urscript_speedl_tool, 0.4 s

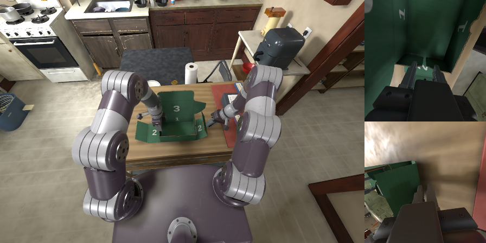R 167 747 445, -52 85 3, 85 52 8, 11. L -138 725 424, 0 100 0, 6 0 -100, 43. Base. Head -6 58. Camera 1714, 0 85 53, 100 0 0

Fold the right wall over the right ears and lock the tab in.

speedl(in_tool([-0.001, -0.008, -0.002, 0.00, 0.01, 0.00]), a=5) # right
rq_move(77) # right
speedl(in_tool([0.001, 0.001, -0.001, 0.00, -0.01, 0.01]), a=5) # left
rq_move(136) # left
set_base([0.000, 0.000, 0.000])
set_head([0.00, 0.00])
